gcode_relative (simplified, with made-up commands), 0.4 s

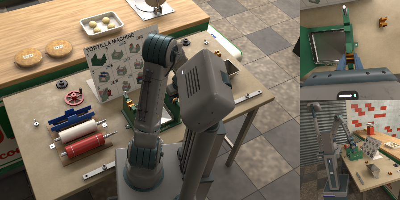R -128 -368 944, 8 -19 -98, -93 -36 -1, 23. Base. Camera 159 596 2103, -11 -64 -76, -99 13 4

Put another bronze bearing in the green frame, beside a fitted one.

G91 G1 X-0.4 Y1.1 Z4.0 A0.0 B0.0 C0.0 S34.8
